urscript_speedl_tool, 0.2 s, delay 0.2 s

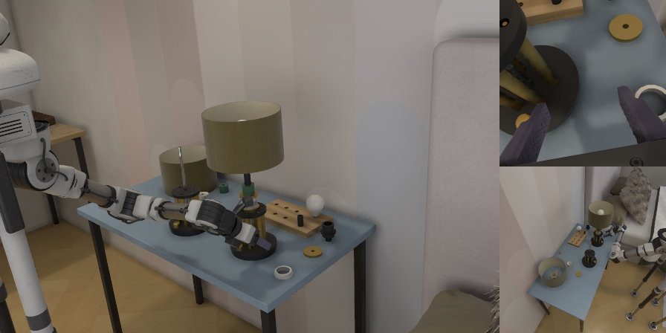R -42 719 1279, 48 70 52, 74 -1 -68, 72. Base. Camera 802, -3 35 94, 100 8 0

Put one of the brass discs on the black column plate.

speedl(in_tool([0.095, 0.122, 0.174, 0.06, 0.00, -0.09]), a=5)
rq_move(88)
set_base([0.000, 0.000, 0.00])
